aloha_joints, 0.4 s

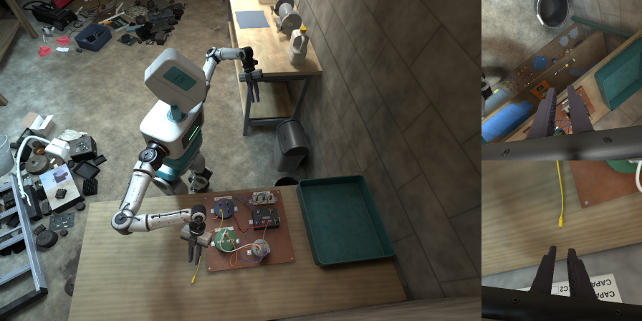R joints 101 79 -96 112 60 -105 -63, 423 -537 164, 13 -56 -82, 99 6 12, 20. L joints 76 103 -38 119 -58 87 122, 354 365 320, 45 -36 -82, 89 18 41, 20. Torso joints 377. Base. Camera 637 -676 1411, -16 49 -86, 92 39 6
[1.319, 1.790, -0.660, 2.074, -1.010, 1.513, 2.127, 0.16, 1.760, 1.372, -1.673, 1.960, 1.044, -1.829, -1.102, 0.16, 0.377, 0.000, 0.000, 0.000]

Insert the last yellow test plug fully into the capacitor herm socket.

[1.319, 1.790, -0.660, 2.074, -1.010, 1.513, 2.127, 0.16, 1.600, 1.265, -1.811, 1.908, 0.740, -1.822, -1.045, 0.16, 0.377, 0.000, 0.000, 0.000]
